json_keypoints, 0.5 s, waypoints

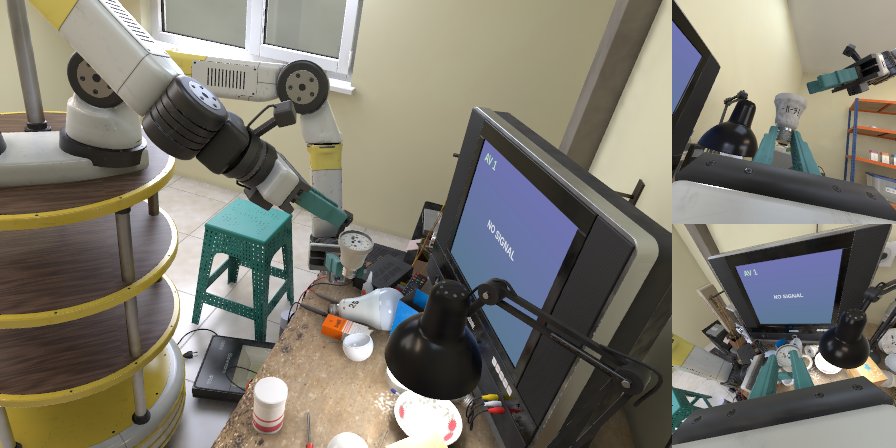R 609 410 1027, 3 82 -57, 100 -4 1, 22. L 607 460 909, 84 -32 43, -37 -93 2, 24. Camera 1159 79 1371, -74 46 -49, 45 88 14
{"right": {"points": [605.0, 311.5, 1095.9, 587.8, 410.5, 1027.0, 629.9, 409.0, 1027.2]}, "left": {"points": [506.1, 499.4, 857.3, 598.7, 439.9, 909.8, 615.1, 481.1, 909.0]}}

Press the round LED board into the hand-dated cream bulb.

{"right": {"points": [603.7, 261.5, 1109.2, 585.9, 360.1, 1040.0, 627.9, 358.8, 1040.1]}, "left": {"points": [495.8, 484.1, 845.4, 608.0, 439.8, 861.6, 616.8, 479.7, 857.8]}}
